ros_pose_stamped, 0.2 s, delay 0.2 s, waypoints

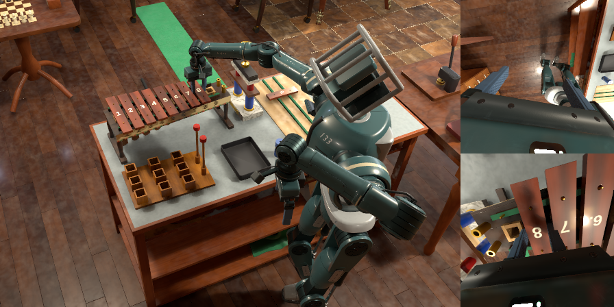R 492 -605 199, 0 0 -100, 93 38 0, 39. L 292 297 509, 0 0 -100, 0 -100 0, 110. Base. Camera 532 1145 1577, -8 -70 -71, -100 8 2
right_pose: {position: {x: 0.4915, y: -0.6046, z: 0.1988}, orientation: {x: 0.557, y: 0.831, z: -0.002, w: 0.000}}
right_gripper: {position: 0.0392}
left_pose: {position: {x: 0.2917, y: 0.2968, z: 0.5085}, orientation: {x: -1.000, y: 0.001, z: 0.000, w: 0.000}}
left_gripper: {position: 0.1100}
base: {forward: 0.0000, left: 0.0000, turn_left: 0.000}

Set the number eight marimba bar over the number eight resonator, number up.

right_pose: {position: {x: 0.4915, y: -0.6046, z: 0.1968}, orientation: {x: 0.556, y: 0.831, z: -0.001, w: -0.002}}
right_gripper: {position: 0.0422}
left_pose: {position: {x: 0.2919, y: 0.2965, z: 0.5092}, orientation: {x: -1.000, y: 0.001, z: 0.000, w: 0.000}}
base: {forward: -0.0004, left: -0.0001, turn_left: 0.000}
